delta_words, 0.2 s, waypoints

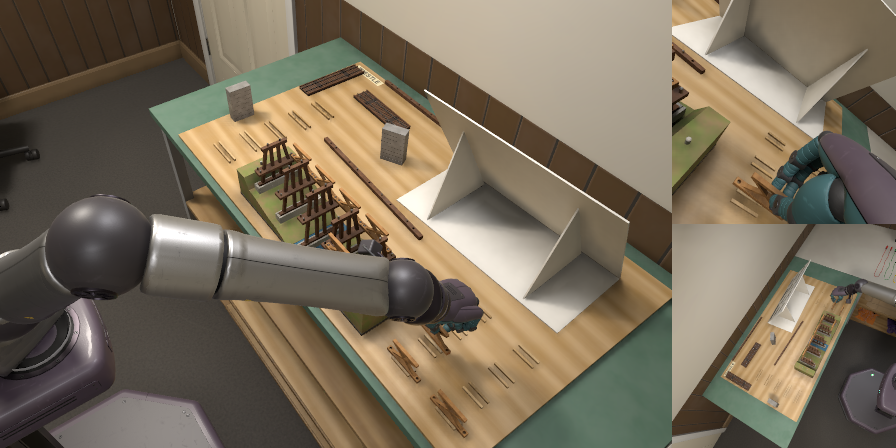R 165 772 474, 0 100 -1, 81 0 58, 1, tips 15 39 124, 21 56 125, 4 55 124, -10 40 66, -21 39 59. Base. Camera 861, 0 74 67, 100 0 0

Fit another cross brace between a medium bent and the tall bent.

R up 2 close 1t500510497i500495498m500495497r500500500l500500500 B500500500
